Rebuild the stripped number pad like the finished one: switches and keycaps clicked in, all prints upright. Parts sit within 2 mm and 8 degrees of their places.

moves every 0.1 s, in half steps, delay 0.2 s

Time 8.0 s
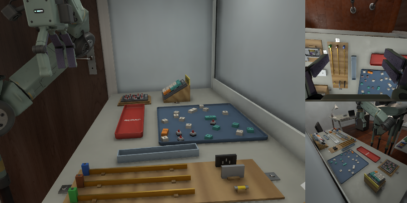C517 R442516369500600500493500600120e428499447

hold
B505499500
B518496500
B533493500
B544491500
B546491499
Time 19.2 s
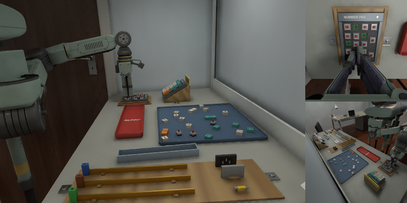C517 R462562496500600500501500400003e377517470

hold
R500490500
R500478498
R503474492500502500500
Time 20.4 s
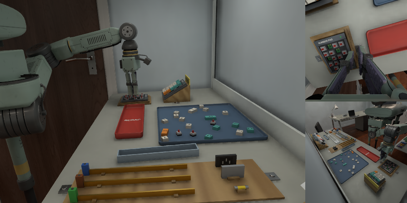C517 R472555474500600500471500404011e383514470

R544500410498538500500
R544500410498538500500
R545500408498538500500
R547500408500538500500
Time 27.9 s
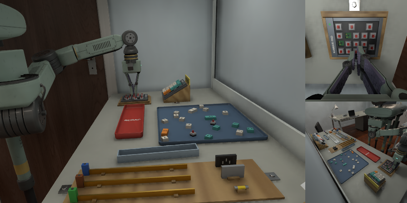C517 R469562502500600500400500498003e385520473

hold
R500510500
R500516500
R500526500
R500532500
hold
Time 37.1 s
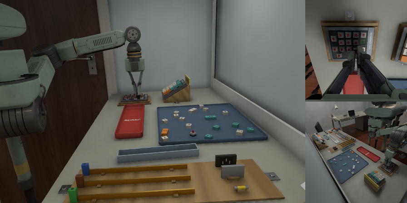C517 R474559489500600500600500502003e386514471

R500508500
R500504500
hold
hold
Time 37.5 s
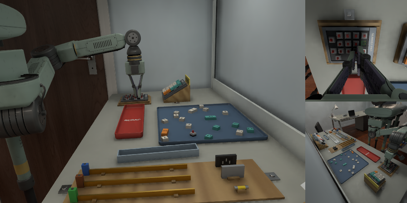C517 R474562489500600500600500502003e386516472

R500510500
R500518500
R500526500
R500532500
R500534500
hold
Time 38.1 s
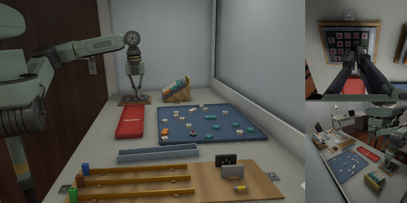C517 R473562489501600501600499502003e385516472

hold
R500518500
R500504500
R500502500
R500500500498500500510
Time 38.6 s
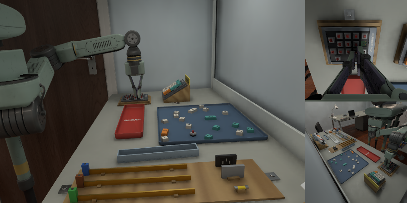C517 R473562489501600501600499502003e385516472

R500500500500500500503
hold
R500490500
R500478498
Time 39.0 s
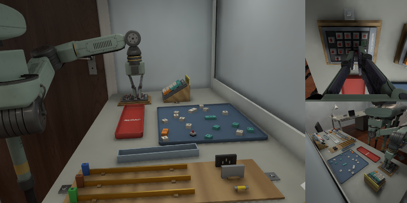C517 R474562489500600500600500502008e386516472

R505476490500502500500
R510480481500506500503
R522484456500514500500
R535486429500522500500
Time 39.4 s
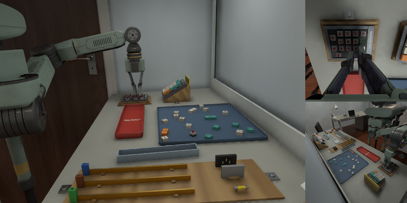C517 R474558488500600500600500501008e386514471

R542490409500528500500
R549494400500530500500
R547498402500530502500
R547500402498530500500e556500503
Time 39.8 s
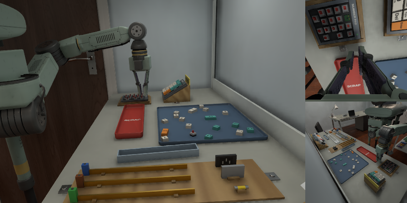C517 R482556471500600501599500483011e391511471

R549500398498532500500
R549502402498530500500
R547500402500530500500
R549500398500532500500
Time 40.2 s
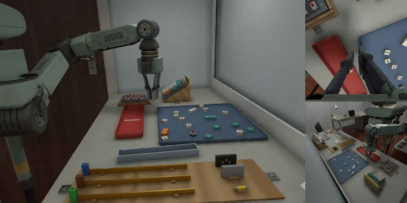C517 R492555449500600500592500460011e404510471

R547500402498530500500
R549500400498530498500
R547502402500530498500e583506475
R549502398500532500500e599530477
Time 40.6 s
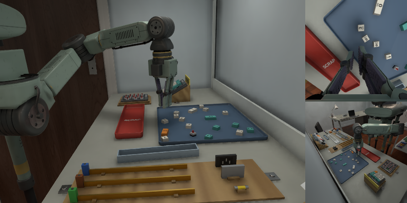C517 R503555427500600500580501440011e421508467

R549506402498530500500e595530471
R547512404498528500500e586516462
R540516415500524498500
R532514435500518498500
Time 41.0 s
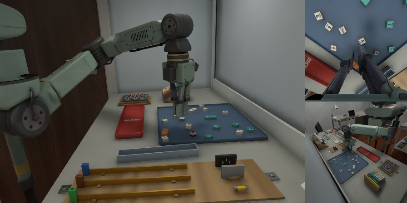C517 R513556405500600500564500423011e441512461

R520512458498510500500
R510508479498504500500
R503504494
hold
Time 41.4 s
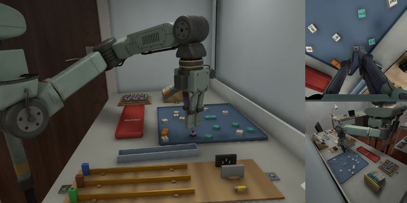C517 R519559392499600500554500416011e454513453

hold
R500508504500502498500
R497516506
R498522504500502500500
R500520502
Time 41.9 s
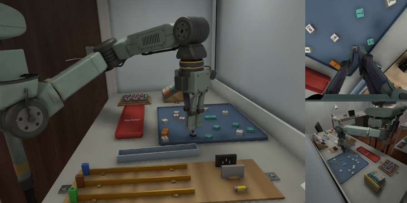C517 R519560392500600500554500416011e454513453

R500514500
R500506500
hold
R500500500500500500489
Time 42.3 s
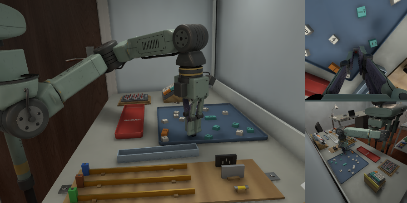C517 R519564392500600500553500415011e454515454

hold
hold
hold
hold
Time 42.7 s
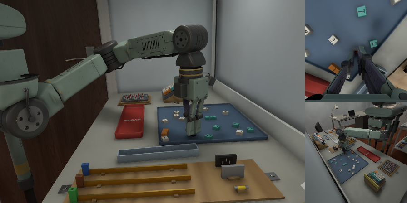C517 R519564392500600500553500415005e454515454

hold
hold
hold
R500488500
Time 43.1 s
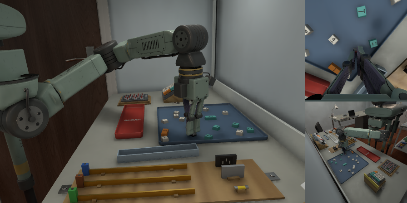C517 R519564392500600500553500415003e454515454

R500476500
R497470506
R492470517500502500500
R482472545500506500500
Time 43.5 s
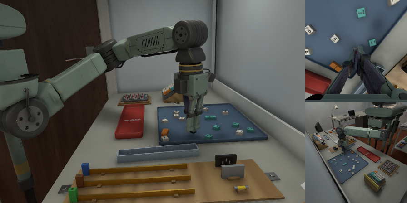C517 R519561392501600500553500415003e453514454

R472476570500510500500
R464484585500514502500
R461490593500516502500
R459496595500514502500e434524542
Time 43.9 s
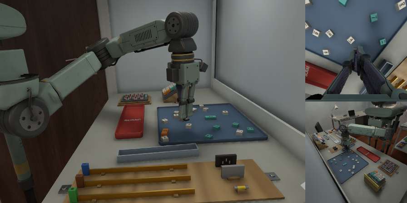C517 R514555404501600500548499412003e446513458

R459500597502514500500e434526538
R461500595502514500500e431516532
R459500593502514502500e424492521
R461500593502514502500e426490515
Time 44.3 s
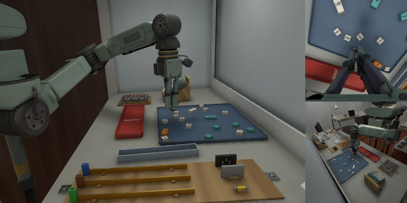C517 R505554425501600500537499407003e431517468

R461500595500514500500
R461500595500514500500e435504512
R459500595502516500500e435490504
R459500593502516500500e444498503
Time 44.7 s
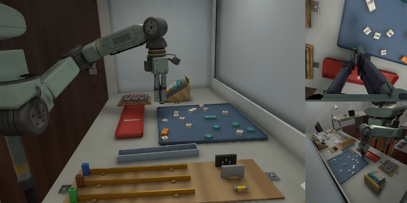C517 R497555446501600499527499404003e415518473

R461500595500514500500
R461500597500514502500
R459502595502514502500e456490496
R459504595502514500500e458486494
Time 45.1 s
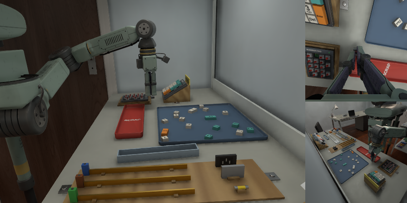C517 R488554468501600499516499401003e402519474

R461504593502514500500e468502499
R466508581502512500500
R472510564502508500500
R482506541502506500500
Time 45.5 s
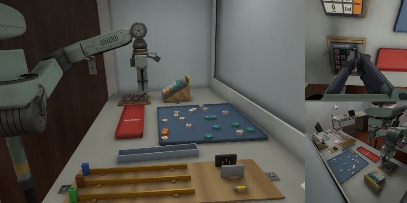C517 R480555488500600499505499400003e394518474

R492504517
R497502508
R500502502
hold
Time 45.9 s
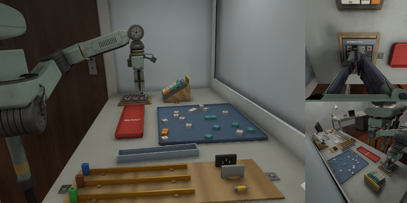C517 R476557496500600500502500400003e392520474

hold
R500506498
R500512498
R500518498
R500518500
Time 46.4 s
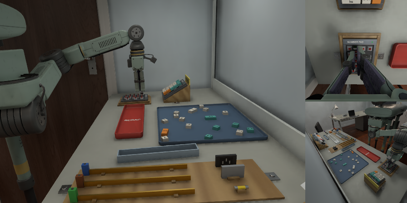C517 R477557496500600500502500400003e392521474

R500516500
R500514500
R502510500
hold
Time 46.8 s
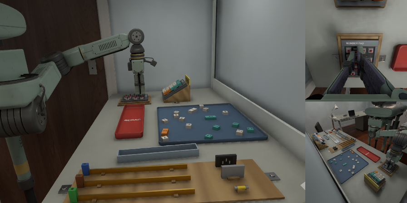C517 R477561496500600500502500400003e391522475

hold
R500510500
R500518500
R500526500
R502532500
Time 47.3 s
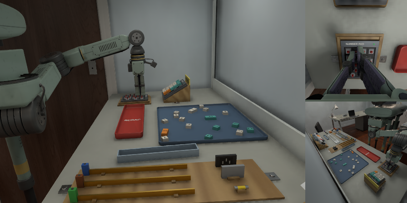C517 R477562496500600501502501400003e391523475

R502534500498502502500
hold
hold
R500518500
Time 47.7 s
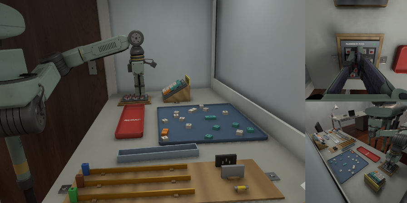C517 R477562496501600501502501400003e391523475

R500504500
R500500500
R502500500500502500510
R502500500500502500503
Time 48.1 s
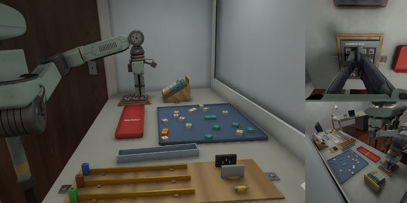C517 R477562496500600500502500400003e391523475

R500498500
R500490498
R500478498
R503476492
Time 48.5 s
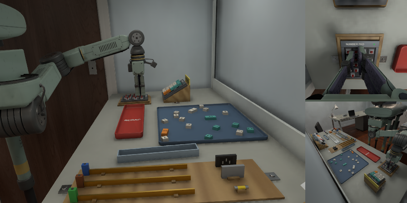C517 R477562496500600500501500400008e391523475

R508480483500500500517
R522486460500504500500
R534488437500508500500
R539492421500508500500
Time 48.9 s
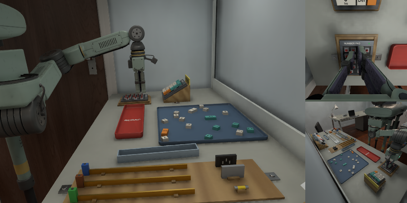C517 R478557493500600500501500400009e392521474

R544494412500508500500
R546498410500510500500
R547500408498510500500
R544500412498510500500
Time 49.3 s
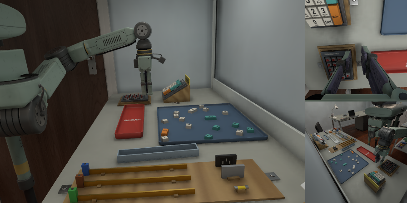C517 R487555475500600501494501400025e398518474

R544500412498510500500
R547500408500510500500
R544500412500510500500
R544500410498510500500
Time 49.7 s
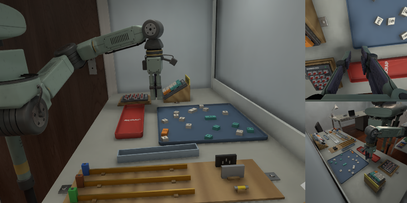C517 R497555455500600500486500401025e409516473

R546500410498510500500
R546502410500510498500
R544504412500508498500
R544508410498508500500
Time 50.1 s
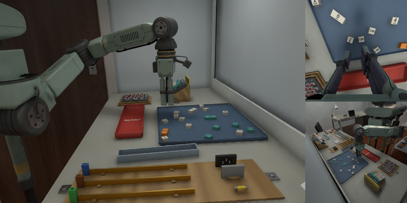C517 R507555435500600500479500402025e423513469

R544514416498508500500
R539518425500508500500
R530518440500506498500
R519516464498504498500
